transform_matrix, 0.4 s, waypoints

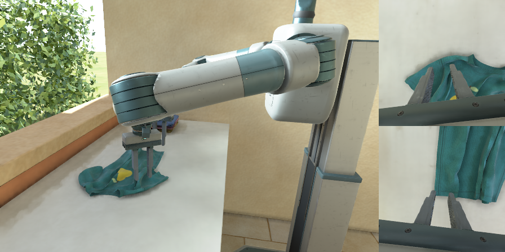R 586 -187 862, 0 0 -100, 100 0 0, 29. L 556 135 864, 0 0 -100, 79 61 0, 38. Base. Camera 261 930 1339, 15 -94 -32, -98 -17 3
right matrix: 0.004 1.000 0.002 0.586 1.000 -0.004 0.001 -0.187 0.001 0.002 -1.000 0.862; gripper: 0.029
left matrix: -0.609 0.793 0.000 0.556 0.793 0.609 0.005 0.135 0.003 0.003 -1.000 0.864; gripper: 0.038
base: 0.000 0.000 0.000

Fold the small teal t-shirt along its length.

right matrix: 0.002 1.000 -0.001 0.584 1.000 -0.002 0.001 -0.186 0.001 -0.001 -1.000 0.814
left matrix: -0.613 0.790 -0.001 0.555 0.790 0.613 0.004 0.135 0.004 0.001 -1.000 0.817
